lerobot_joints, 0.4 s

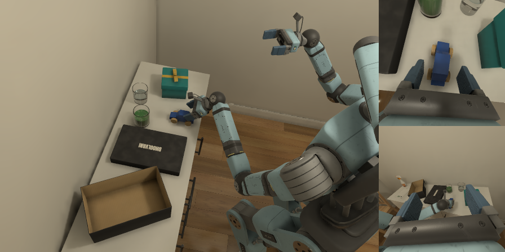R joints 41 22 -26 121 -112 54 -6, 553 -64 1276, 41 91 -7, 91 -41 -2, 94. L joints 21 -5 -15 87 -38 -85 -123, 672 218 881, 50 50 -71, 71 -70 0, 72. Torso joints 359. Camera -43 842 2021, 45 -40 -80, -57 -82 9
{"right_j1.pos": 41.0, "right_j2.pos": 22.3, "right_j3.pos": -25.9, "right_j4.pos": 121.4, "right_j5.pos": -112.1, "right_j6.pos": 54.1, "right_j7.pos": -5.7, "right_grip.pos": 100, "left_j1.pos": 20.9, "left_j2.pos": -5.5, "left_j3.pos": -15.3, "left_j4.pos": 87.5, "left_j5.pos": -38.1, "left_j6.pos": -85.2, "left_j7.pos": -123.2, "left_grip.pos": 77, "t1.pos": 359.4}

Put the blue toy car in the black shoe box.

{"right_j1.pos": 41.0, "right_j2.pos": 22.3, "right_j3.pos": -25.9, "right_j4.pos": 121.4, "right_j5.pos": -112.1, "right_j6.pos": 54.1, "right_j7.pos": -5.7, "right_grip.pos": 100, "left_j1.pos": 22.4, "left_j2.pos": -3.5, "left_j3.pos": -13.8, "left_j4.pos": 80.8, "left_j5.pos": -36.2, "left_j6.pos": -79.5, "left_j7.pos": -121.0, "left_grip.pos": 77, "t1.pos": 359.4}
